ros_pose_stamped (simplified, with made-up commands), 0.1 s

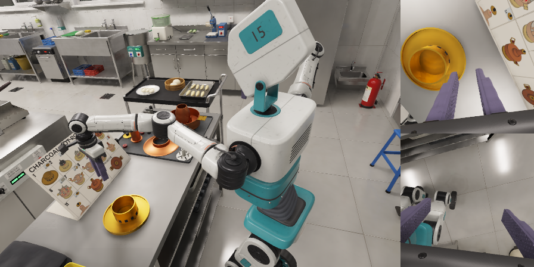R 300 -310 329, 0 0 -100, 0 -100 0, 128. L 577 424 178, 0 0 -100, 100 0 0, 32. Base. Camera -249 681 859, 56 -60 -57, -76 -64 -8
right_pose: {position: {x: 0.2996, y: -0.3104, z: 0.3289}, orientation: {x: -1.000, y: 0.000, z: 0.000, w: 0.001}}
right_gripper: {position: 0.1280}
left_pose: {position: {x: 0.5770, y: 0.4245, z: 0.1783}, orientation: {x: 0.706, y: 0.709, z: -0.001, w: 0.000}}
left_gripper: {position: 0.0319}
base: {forward: 0.0000, left: 0.0000, turn_left: 0.000}

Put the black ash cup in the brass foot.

right_pose: {position: {x: 0.2990, y: -0.3107, z: 0.3291}, orientation: {x: -1.000, y: 0.000, z: 0.000, w: 0.001}}
left_pose: {position: {x: 0.5767, y: 0.4235, z: 0.1793}, orientation: {x: 0.705, y: 0.709, z: 0.000, w: 0.001}}
base: {forward: -0.0154, left: 0.0007, turn_left: -0.100}
